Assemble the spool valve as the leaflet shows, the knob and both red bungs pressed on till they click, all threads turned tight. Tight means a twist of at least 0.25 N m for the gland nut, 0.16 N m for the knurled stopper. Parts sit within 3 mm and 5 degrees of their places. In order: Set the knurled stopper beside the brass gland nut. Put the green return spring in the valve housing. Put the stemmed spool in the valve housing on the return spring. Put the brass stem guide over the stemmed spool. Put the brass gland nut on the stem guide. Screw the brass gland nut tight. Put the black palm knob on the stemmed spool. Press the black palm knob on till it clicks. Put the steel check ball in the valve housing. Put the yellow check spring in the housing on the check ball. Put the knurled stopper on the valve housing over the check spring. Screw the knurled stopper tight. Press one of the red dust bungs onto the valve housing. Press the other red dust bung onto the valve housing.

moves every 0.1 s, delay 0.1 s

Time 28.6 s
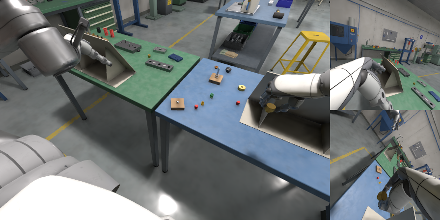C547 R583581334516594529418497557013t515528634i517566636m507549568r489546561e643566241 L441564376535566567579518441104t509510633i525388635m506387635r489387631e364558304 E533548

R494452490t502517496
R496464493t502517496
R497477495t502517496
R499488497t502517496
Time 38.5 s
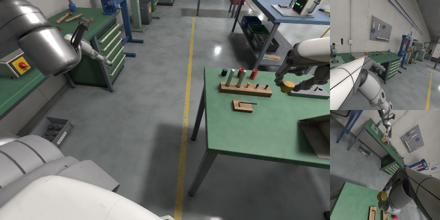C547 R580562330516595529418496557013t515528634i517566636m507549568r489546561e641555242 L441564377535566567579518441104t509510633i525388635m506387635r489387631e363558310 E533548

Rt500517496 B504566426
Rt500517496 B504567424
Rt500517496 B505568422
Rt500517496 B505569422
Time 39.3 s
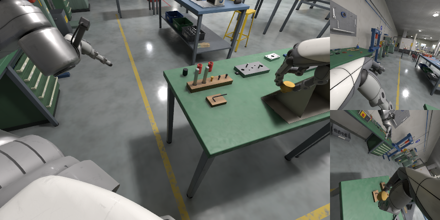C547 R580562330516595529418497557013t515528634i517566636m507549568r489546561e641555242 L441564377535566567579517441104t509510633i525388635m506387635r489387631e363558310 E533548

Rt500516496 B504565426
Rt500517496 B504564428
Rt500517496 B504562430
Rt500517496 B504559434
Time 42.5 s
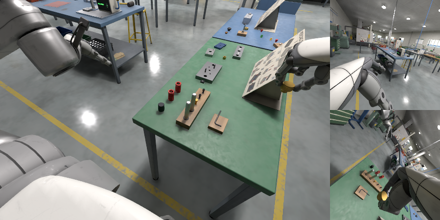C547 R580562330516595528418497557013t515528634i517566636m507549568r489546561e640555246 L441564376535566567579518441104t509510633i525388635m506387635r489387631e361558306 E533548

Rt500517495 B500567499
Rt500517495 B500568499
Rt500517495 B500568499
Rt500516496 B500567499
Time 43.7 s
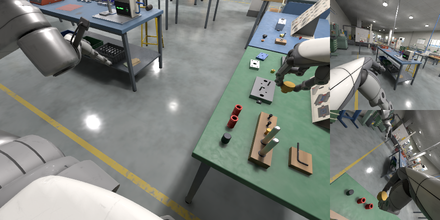C548 R581562330516595528418497557013t515528634i517566636m507549568r489546561e644555243 L441564376535566567579517441104t509510633i525388635m506387635r489387631e364558304 E533548

Rt500516496 B500537500
Rt500517496 B500532499
Rt500517496 B500527499
Rt500517496 B500521500
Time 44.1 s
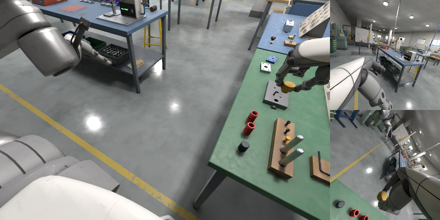C548 R581562330516595528418497557013t515528634i517566636m507549568r489546561e643555244 L442564376535566567579517441104t509510633i525388635m506387635r489387631e363558304 E533548

Rt500517495 B500515500
Rt500517495 B500509500
Rt500517495 B500504499
Rt500516496 B500503496
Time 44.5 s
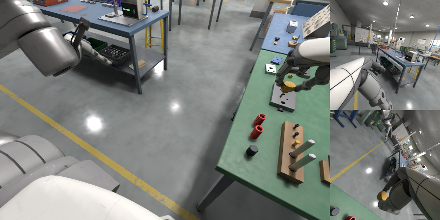C548 R581562330516595528418497557013t515528634i517566636m507549568r489546561e644555243 L442564376536566567579517441104t509510633i525388635m506387635r489387631e364558304 E533548

Rt500516496 B500508490
Rt500516496 B500514483
Rt500517496 B500519476
Rt500517496 B501525470
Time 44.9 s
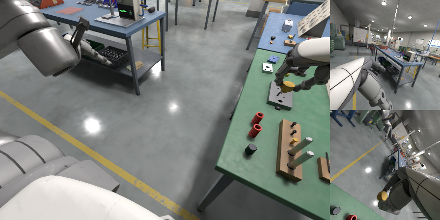C547 R580562330516595529418496557013t515528634i517566636m507549568r489546561e642555243 L441564376535566567579518441104t509510633i525388635m506387635r489387631e363558306 E533548

Rt500517496 B501530464
Rt500517495 B501534458
Rt500517495 B502539453
Rt500517495 B502544447
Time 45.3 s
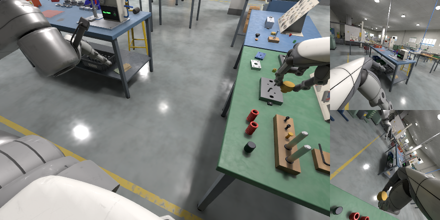C547 R580562330516595529418496557013t515528634i517566636m507549568r489546561e642555243 L441564376535566567579518441104t509510633i525388635m506387635r489387631e363558308 E533548

Rt500516496 B502548442
Rt500516496 B503552438
Rt500517496 B503555434
Rt500517496 B504558430
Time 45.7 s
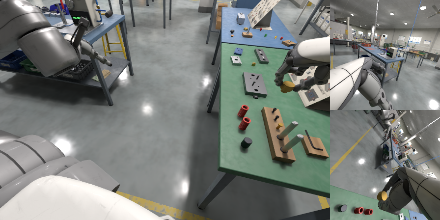C547 R580562330516594529418496557013t515528634i517566636m507549568r489546561e641555242 L441564377535566567579518441104t509510633i525388635m506387635r489387631e363558309 E533548

Rt500517496 B504561426
Rt500517495 B504563423
Rt500517495 B505565421
Rt500517495 B505567420
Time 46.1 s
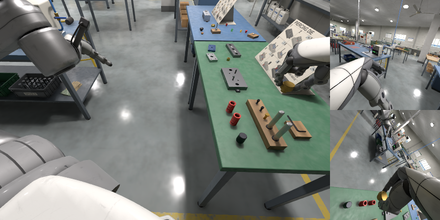C547 R580562331516595529418496557013t515528634i517566636m507549568r489546561e641555242 L441564377535566567579518441104t509510633i525388635m506387635r489387631e363558310 E533548

Rt499516496 B505568419
Rt499516496 B505568417
Rt499517496 B505569417
Rt499517496 B505569418
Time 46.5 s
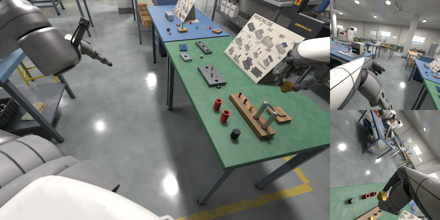C547 R580562331516595529418497557013t515528634i517566636m507549568r489546561e644555244 L441564377535566567579517441104t509510633i525388635m506387635r489387631e364558304 E533548

Rt499517496 B505568418
Rt499517495 B505566420
Rt499517495 B505565421
Rt499517495 B505563424
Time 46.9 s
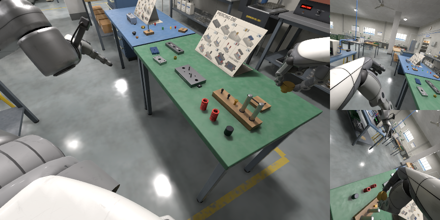C547 R581562330516595529418497557013t515528634i517566636m507549568r489546561e642555241 L441564377535566567579517441104t509510633i525388635m506387635r489387631e364558310 E533548

Rt499516496 B504560427
Rt499517496 B504557430
Rt499517496 B503555434
Rt499517496 B503551439
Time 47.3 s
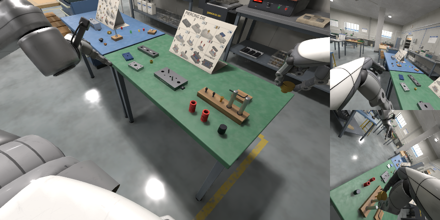C547 R581562330516595529418497557013t515528634i517566636m507549568r489546561e642555242 L441564376535566567579517441104t509510633i525388635m506387635r489387631e364558309 E533548

Rt499517495 B502547443
Rt499517495 B502543447
Rt499517495 B502539453
Rt499516496 B501534459
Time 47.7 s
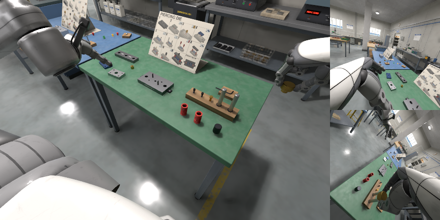C547 R581562330516595529418497557013t515528634i517566636m507549568r489546561e643555242 L442564376535566567579517441104t509510633i525388635m506387635r489387631e364558307 E533548

Rt499516496 B501529465
Rt499517496 B501525471
Rt499517496 B500519477
Rt499517496 B500513483
